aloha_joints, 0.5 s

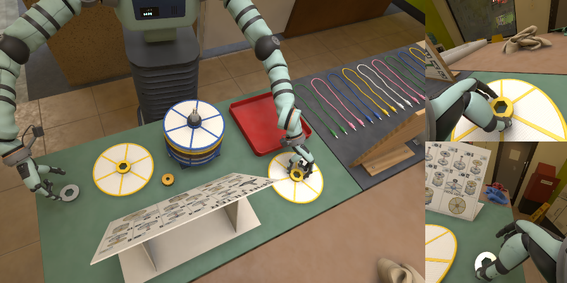R joints 51 64 -38 62 114 -52 20, 640 -394 73, 5 50 -86, 100 -9 0, 46, tips 13 -1 105, 13 79 105, 5 36 62. L joints 65 37 -45 39 44 -51 105, 754 351 19, 41 -28 -87, -57 -82 0, 27, tips 13 -13 104, 13 -66 105, 5 -37 54. Torso joints 219. Base. Camera 1002 -94 772, -50 21 -84, 27 96 9
[1.138, 0.651, -0.783, 0.689, 0.770, -0.889, 1.830, 0.33, 0.013, -0.013, 0.104, 0.013, -0.066, 0.105, 0.005, -0.037, 0.054, 0.883, 1.117, -0.667, 1.085, 1.995, -0.905, 0.347, 0.57, 0.013, -0.001, 0.105, 0.013, 0.079, 0.105, 0.005, 0.036, 0.062, 0.219, 0.000, 0.000, 0.000]

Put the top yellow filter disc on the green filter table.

[1.138, 0.656, -0.781, 0.700, 0.771, -0.899, 1.834, 0.51, 0.013, -0.002, 0.104, 0.013, -0.076, 0.106, 0.005, -0.037, 0.059, 0.883, 1.117, -0.666, 1.084, 1.995, -0.905, 0.346, 0.58, 0.013, -0.002, 0.105, 0.013, 0.080, 0.105, 0.005, 0.036, 0.062, 0.219, 0.000, 0.000, 0.000]
